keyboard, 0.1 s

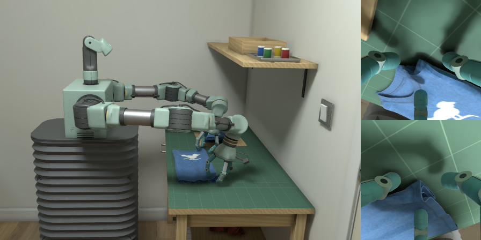R 173 647 1390, -29 96 -4, -77 -26 -58, 53, tips 0 -35 147, 30 17 147, -30 17 147. L 139 648 1738, -30 96 -3, 88 26 -41, 55, tips 0 36 147, 31 -17 146, -30 -17 146. Base. Camera 672, 1 28 96, 100 -3 0

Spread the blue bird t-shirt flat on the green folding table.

R> d1 r3 L> d1 r3 w1
